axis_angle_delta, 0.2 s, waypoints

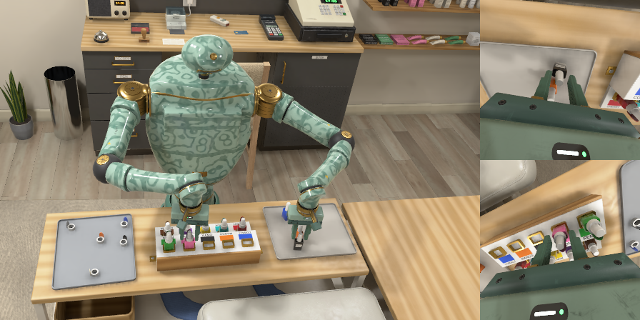R 527 -54 122, 0 0 -100, -14 -99 0, 34. L 504 322 70, 0 0 -100, -14 -99 0, 32. Base. Camera 1553 -163 1268, -76 18 -62, 15 98 9

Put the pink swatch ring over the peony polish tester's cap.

right position: 0.0 0.0 0.0; rotation: -0.90 0.22 0.39 0.1; gripper: 3.4
left position: 0.0 0.0 0.0; gripper: 0.0
base: 0.0 0.0 0.0
